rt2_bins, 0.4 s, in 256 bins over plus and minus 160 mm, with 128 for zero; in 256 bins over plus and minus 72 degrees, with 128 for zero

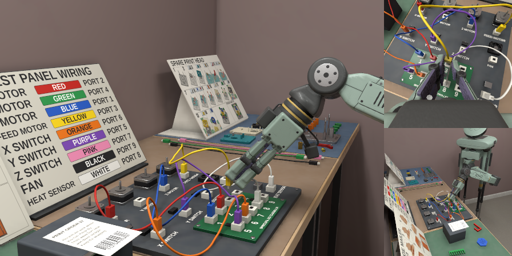R 791 51 933, 61 -22 -76, -36 -93 -1, 15. Base. Camera 1065 800 1199, -23 -95 -22, -97 23 0

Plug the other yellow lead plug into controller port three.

0 128 128 124 128 128 128 240 128 128 128
